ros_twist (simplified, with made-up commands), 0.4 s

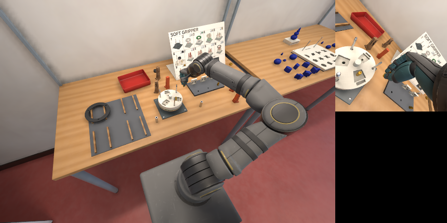R 499 -165 151, 0 -1 -100, 100 0 0, 2, tips 12 32 104, 18 45 105, 3 48 105. Base. Camera 7 130 663, 55 -22 -80, -38 -93 0

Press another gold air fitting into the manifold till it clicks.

twist: {linear: {x: -0.029, y: 0.183, z: -0.071}, angular: {x: 0.01, y: -0.01, z: 0.43}}
gripper: {position: 0.000}
thumb: {thumb_x: 0.000, thumb_y: 0.000, thumb_z: 0.000}
index: {index_x: 0.000, index_y: 0.000, index_z: 0.000}
middle: {middle_x: 0.000, middle_y: 0.000, middle_z: 0.000}
cmd_vel: {linear: {x: 0.000, y: 0.000}, angular: {z: 0.000}}
